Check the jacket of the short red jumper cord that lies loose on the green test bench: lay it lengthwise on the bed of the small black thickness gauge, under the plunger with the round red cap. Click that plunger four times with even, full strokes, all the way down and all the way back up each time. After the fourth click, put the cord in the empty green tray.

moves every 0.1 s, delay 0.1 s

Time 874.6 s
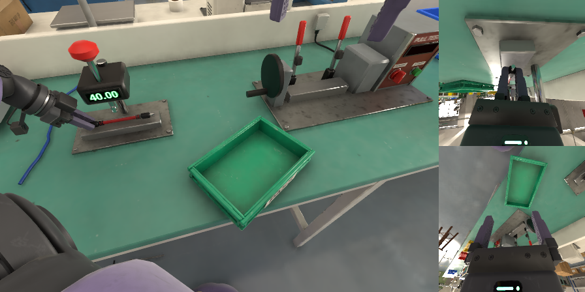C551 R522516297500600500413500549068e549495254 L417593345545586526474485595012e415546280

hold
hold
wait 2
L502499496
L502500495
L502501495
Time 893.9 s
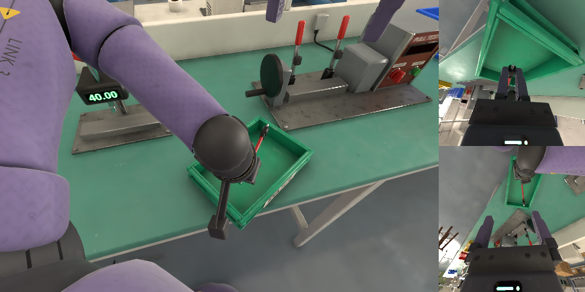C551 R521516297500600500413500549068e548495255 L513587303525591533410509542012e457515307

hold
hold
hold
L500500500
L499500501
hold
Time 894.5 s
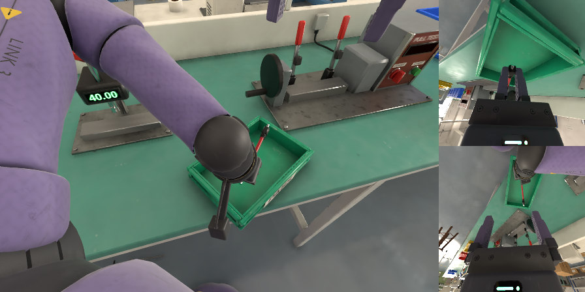C551 R521516297500600500413500549068e548495255 L513587303524591533410509542012e457516307

hold
hold
L500505498
L500511498
L501519498
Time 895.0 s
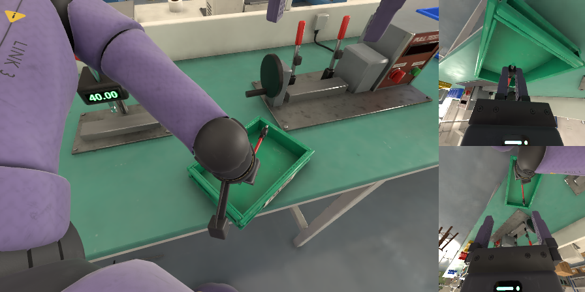C551 R521516297500600500413500549068e548495255 L513590303524591533410509542012e458517308

L501524498
L500522498
L499517497e512506501
L499510497e511499500
L500504498501500500511e507498500
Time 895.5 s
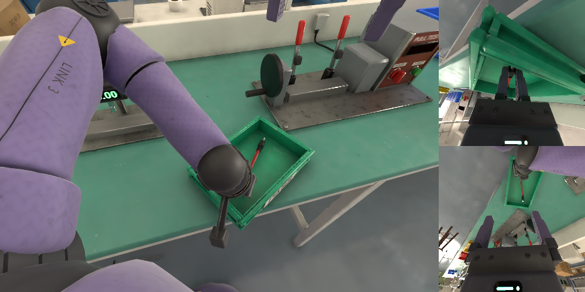C551 R521516297500600500413500549068e548495255 L512600303524591533410509542012e463523309

hold
L501500499500500500500
hold
hold
L500499498
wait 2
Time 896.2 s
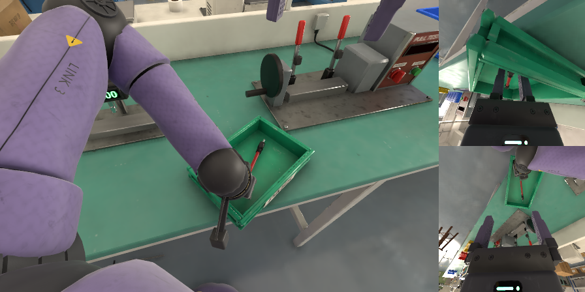C551 R521516297500600500413500549068e548495255 L513600303524591533410509542023e464522309

L500496499
L500492499
L500486498
L500479498500500500506
L500471499
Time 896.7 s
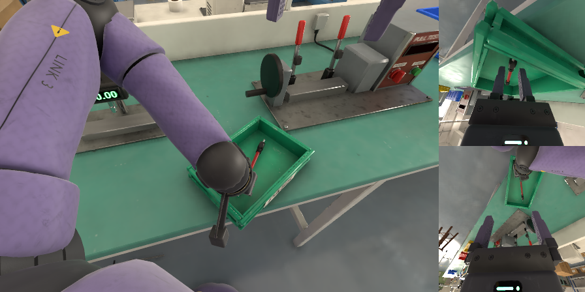C551 R521516297500600500413500549068e548495255 L512594303525591533410509542023e462517308

L501465499500500500524
L501462499e486477490
L501462499500499500512e484484491
L500470499e488491493
L500480499e493494495
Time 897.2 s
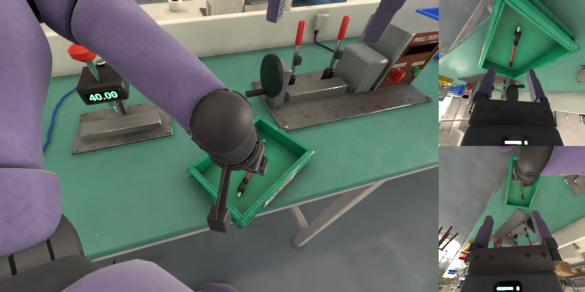C551 R521516297500600500413500549068e548495255 L513575303525591533410509542055e454506303

L501490499e498497498
hold
hold
hold
hold
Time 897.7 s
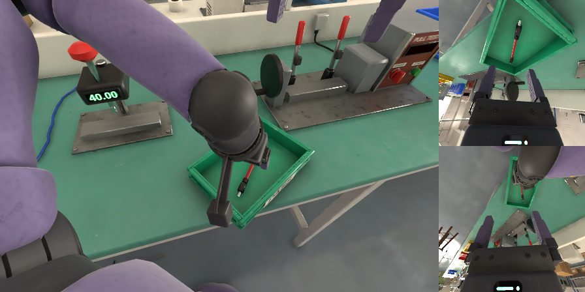C551 R521516297500600500413500549068e548495255 L513573303524591533410509542055e453505302

hold
hold
hold
hold
hold
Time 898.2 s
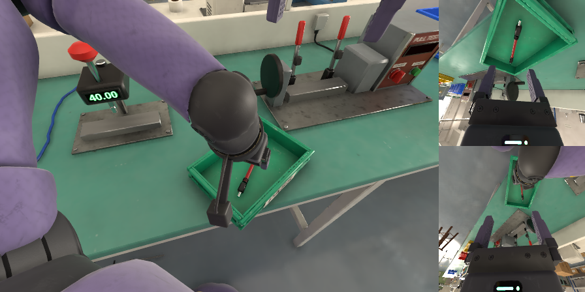C551 R521516297500600500413500549068e548495255 L513573303524591533410509542055e453505302

done
